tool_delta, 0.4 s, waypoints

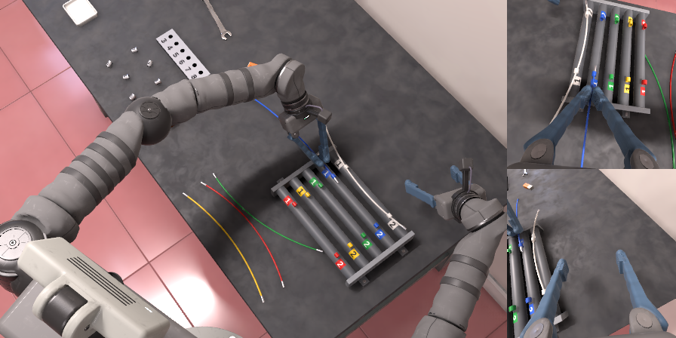R 340 1461 615, -23 71 67, 95 2 30, 100. L 81 1482 688, 34 82 -46, -80 0 -59, 2. Camera 1539, -5 91 41, 100 6 0

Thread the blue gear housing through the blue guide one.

R500500500 L522500519500500500517
